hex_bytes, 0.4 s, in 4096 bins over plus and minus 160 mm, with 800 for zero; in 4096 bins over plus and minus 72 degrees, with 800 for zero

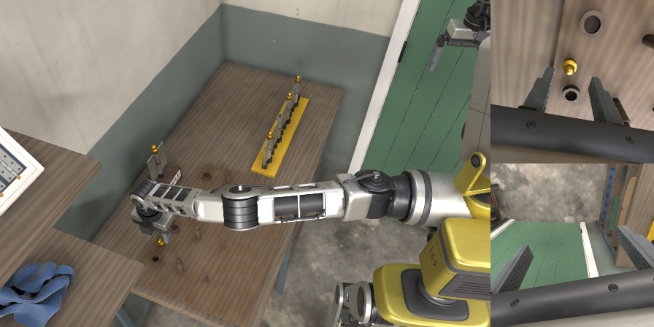R 553 605 852, 0 100 0, -99 0 11, 110. L -253 1016 589, 0 100 0, 93 0 -37, 46. Base. Camera 1082, 0 76 65, 100 0 0

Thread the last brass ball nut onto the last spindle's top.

8008008008008008000008087D297C80080180E95F800800800
